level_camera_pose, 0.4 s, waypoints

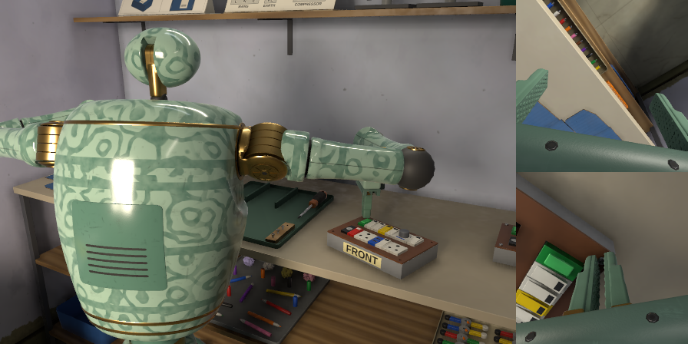R 305 535 1228, 0 100 0, 2 0 100, 7. L -506 470 1371, 0 100 -1, -98 0 -19, 110. Base. Camera 595, -1 31 95, 100 2 0
R576634557500600500502500600007 L374617593500600499402500481110 B500500500

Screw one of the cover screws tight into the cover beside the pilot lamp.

R576634557500600500481500598022
